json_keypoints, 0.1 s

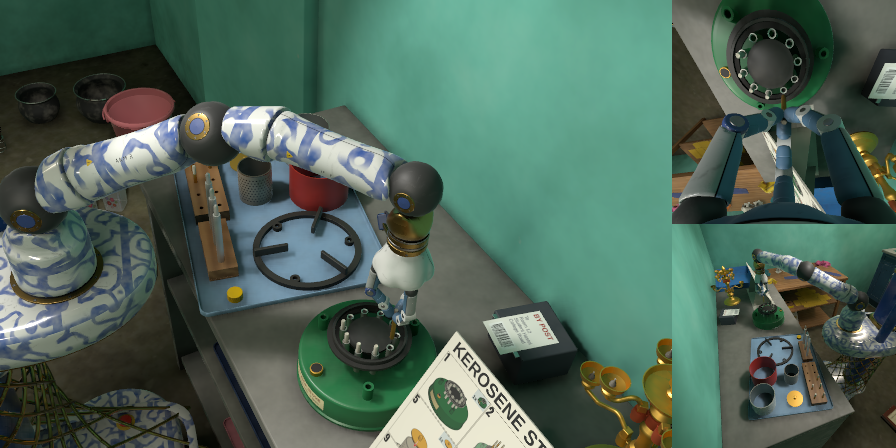R 596 -299 210, -1 0 -100, 88 -48 -1, 2, tips 0 -9 146, 8 4 146, -8 5 146. Base. Camera 284 -960 1052, 22 70 -68, 96 -26 4
{"arm": {"points": [596.2, -299.4, 329.7, 585.9, -294.0, 209.7, 605.1, -304.5, 209.6], "thumb": [0.0, -8.9, 145.7], "index": [7.7, 4.2, 145.8], "middle": [-7.9, 4.6, 145.8]}, "base": [0.0, 0.0, 0.000]}

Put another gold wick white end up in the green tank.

{"arm": {"points": [595.5, -298.0, 321.4, 586.5, -294.1, 201.4, 604.0, -303.8, 201.4], "thumb": [0.0, 2.5, 139.1], "index": [-7.1, -3.1, 136.8], "middle": [6.2, -4.4, 136.7]}}
